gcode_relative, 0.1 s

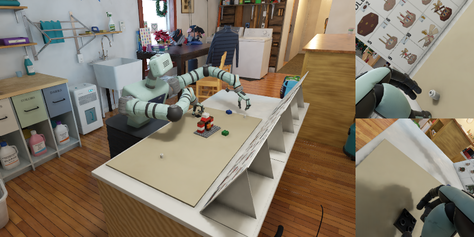R 390 191 824, 0 0 -100, 37 93 0, 28, tips 13 12 91, 13 67 91, 5 37 63. L 650 356 872, 0 0 -100, -99 14 0, 30, tips 13 -18 105, 20 -61 105, 5 -61 106. Base. Camera 1092 -1085 1459, -52 75 -41, 83 56 -2

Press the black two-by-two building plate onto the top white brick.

T1 G91 G1 X-0.3 Y-0.3 Z-5.5 A0.0 B0.0 C0.0 S27.5
T2 G91 G1 X0.0 Y0.0 Z0.0 A0.0 B0.0 C0.0 S30.5
